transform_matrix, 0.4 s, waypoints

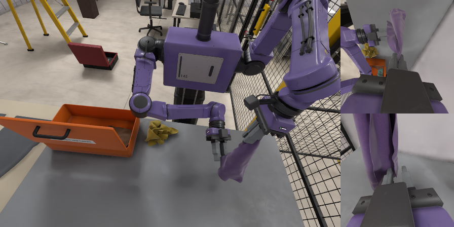R 477 136 1047, 93 16 -33, 26 -93 27, 26. L 498 155 1262, 10 -18 -98, 99 4 10, 6. Base. Camera 764 -62 1657, -62 -5 -78, -14 99 4
right matrix: 0.267 0.258 0.929 0.477 0.339 -0.927 0.160 0.136 0.902 0.272 -0.335 1.047; gripper: 0.026
left matrix: -0.020 0.995 0.101 0.498 0.982 0.038 -0.184 0.155 -0.186 0.096 -0.978 1.262; gripper: 0.006
base: 0.000 0.000 0.000

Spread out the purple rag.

right matrix: 0.263 0.267 0.927 0.478 0.340 -0.925 0.170 0.136 0.903 0.271 -0.334 1.046; gripper: 0.013
left matrix: -0.020 0.995 0.101 0.499 0.982 0.038 -0.183 0.155 -0.186 0.096 -0.978 1.261; gripper: 0.004
